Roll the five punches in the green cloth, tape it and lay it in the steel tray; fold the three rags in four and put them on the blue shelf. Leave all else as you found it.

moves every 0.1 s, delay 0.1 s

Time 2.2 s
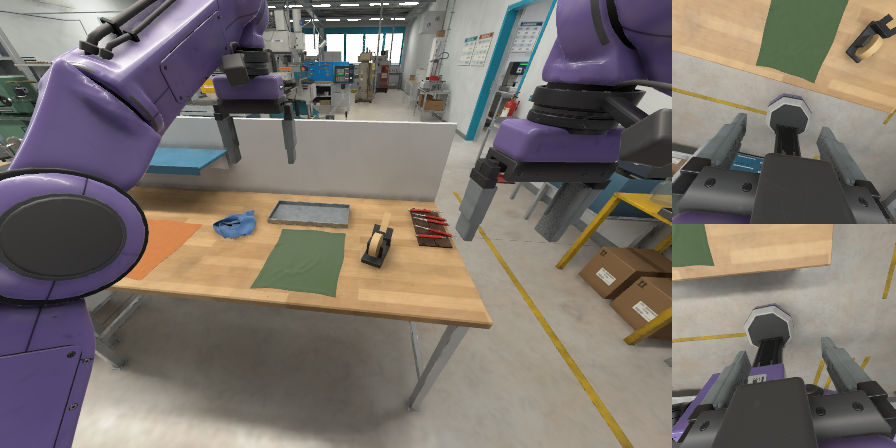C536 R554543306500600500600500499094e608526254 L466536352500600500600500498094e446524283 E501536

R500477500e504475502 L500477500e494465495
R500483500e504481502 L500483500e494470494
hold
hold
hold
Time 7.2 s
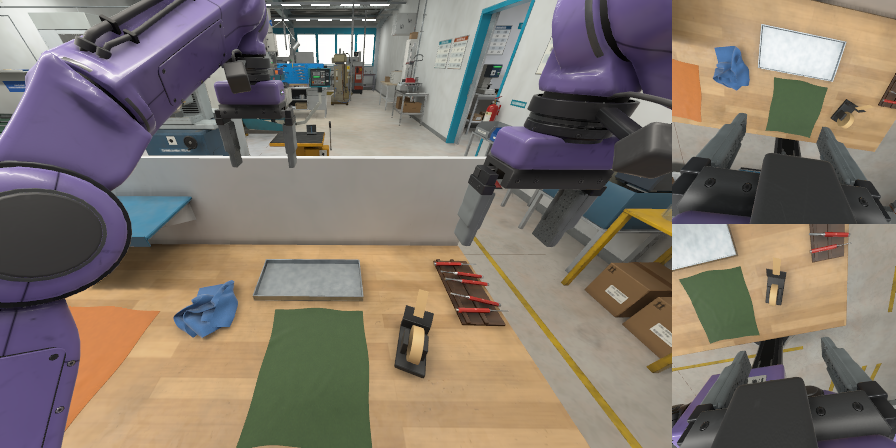C536 R554545306500600500600500499094e610528255 L466538352500600500600500498094e445523282 E501536

hold
hold
R500500500
hold
hold
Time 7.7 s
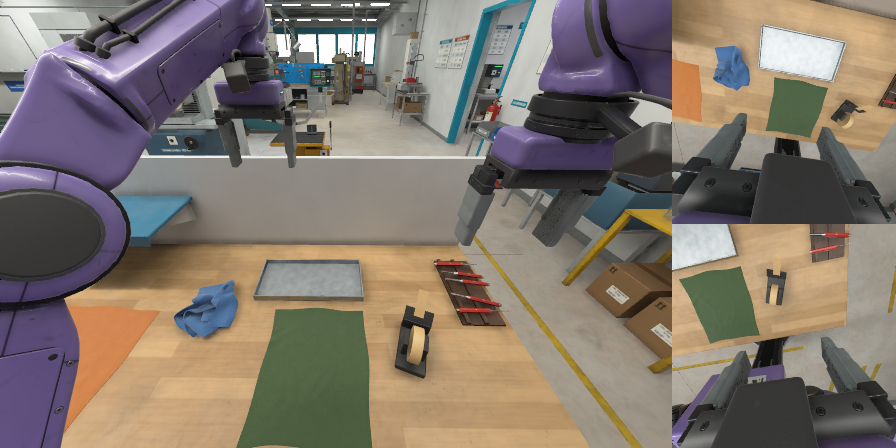C536 R554545306500600500600500499094e610528255 L466538352500600500600500498094e445523281 E501536

hold
B500500500
E493512
E479537
E464563
E457575
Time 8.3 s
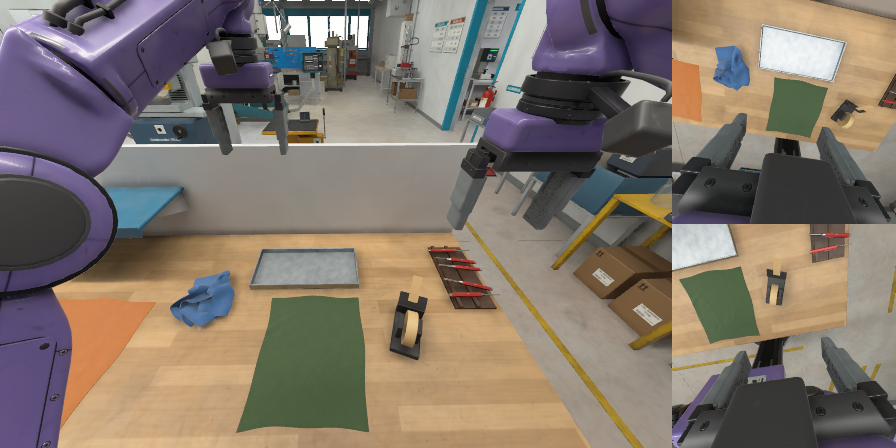C542 R549543311500600500600500505094e607525263 L458535350500600500600500505094e441521279 E497542

E464563
hold
hold
hold
hold
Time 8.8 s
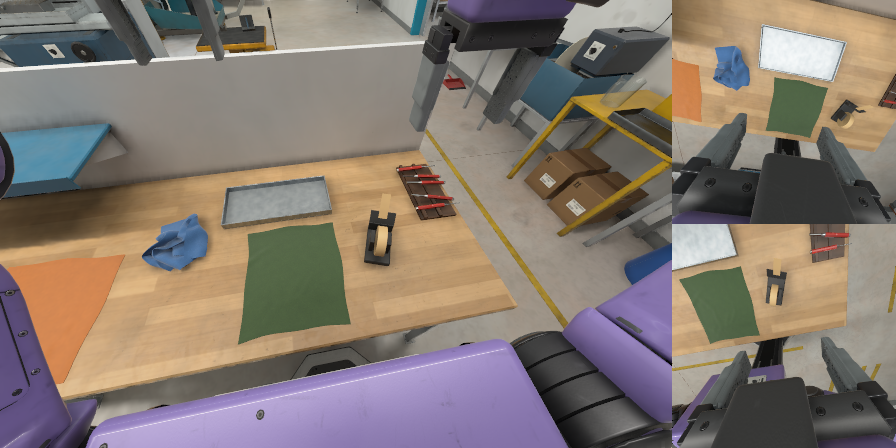C555 R538538319500600500598500518094e602521280 L443531347500600500598500518094e435516274 E490555

hold
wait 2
R503505503501496500460
R507511507501492499460
R513520512502486498460
R517526515503481498476
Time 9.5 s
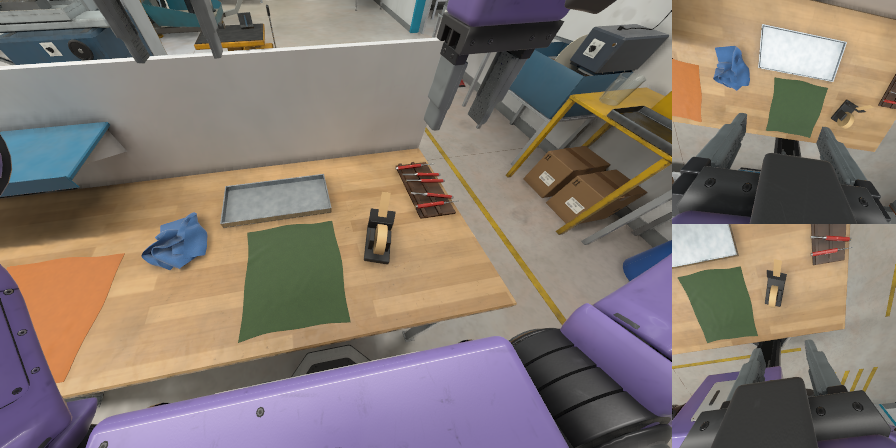C555 R540541321501600501597499525036e604523281 L443531347500600500598500518094e435516274 E490555

R520531518503478498500
R521532518503477498500
R521533519504476497500
R520532519504476497500
R520532519504476497500
